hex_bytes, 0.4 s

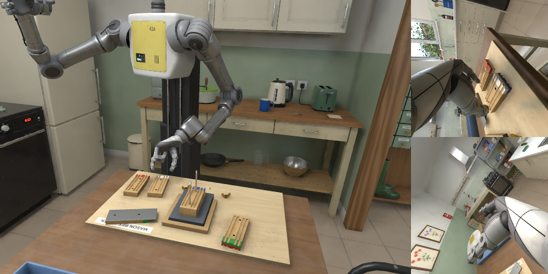R -573 -104 930, 80 3 -60, -60 18 -78, 104, tips 9 -10 133, 25 112 135, 7 113 135, -11 113 131. L -161 507 961, -5 69 -72, 100 0 -7, 42, tips 12 -11 134, 16 -91 136, 7 -47 80, -11 -44 71. Camera 1370, 1 35 94, 100 -4 0

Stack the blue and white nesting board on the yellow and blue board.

8008007FF80080080000080080080080080080080080080080080080088A7CE83C7EF8067F998E800800800800800800800800800800800800
